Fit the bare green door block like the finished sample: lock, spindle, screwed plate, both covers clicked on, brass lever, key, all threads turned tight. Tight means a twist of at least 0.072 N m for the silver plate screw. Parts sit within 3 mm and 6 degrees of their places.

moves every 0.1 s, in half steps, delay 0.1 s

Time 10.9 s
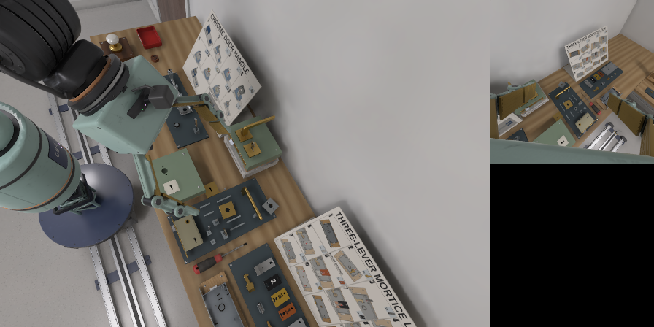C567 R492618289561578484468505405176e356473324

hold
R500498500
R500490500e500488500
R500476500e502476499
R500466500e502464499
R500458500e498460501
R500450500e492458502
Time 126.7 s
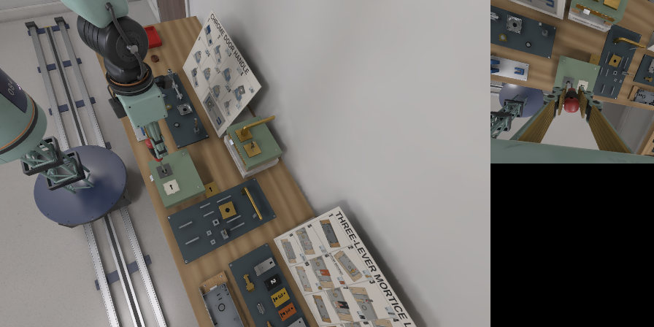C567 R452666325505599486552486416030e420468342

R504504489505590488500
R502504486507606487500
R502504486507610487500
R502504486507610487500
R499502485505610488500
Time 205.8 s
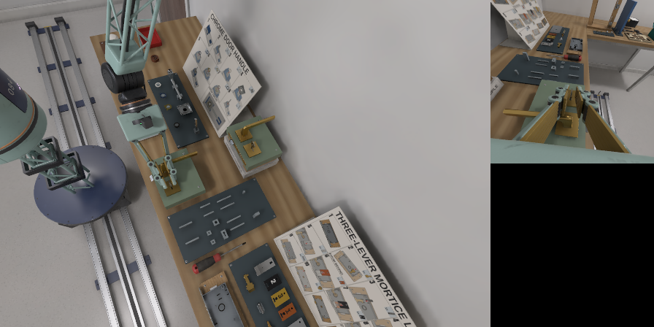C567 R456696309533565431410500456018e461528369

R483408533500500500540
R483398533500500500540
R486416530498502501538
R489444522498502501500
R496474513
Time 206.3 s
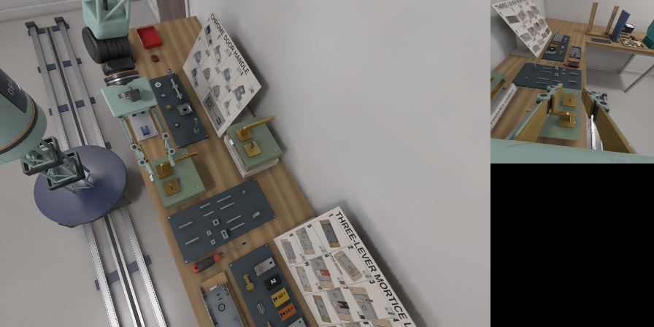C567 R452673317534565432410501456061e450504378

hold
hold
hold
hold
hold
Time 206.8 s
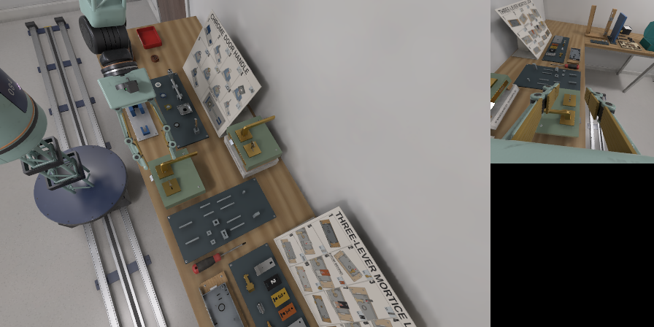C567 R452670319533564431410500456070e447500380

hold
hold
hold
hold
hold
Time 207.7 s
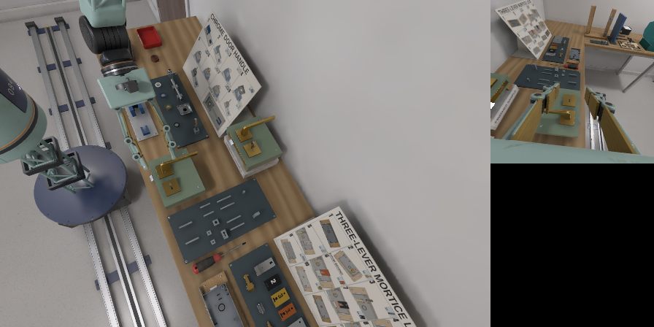C567 R451670319533564431410500456070e447500380

done
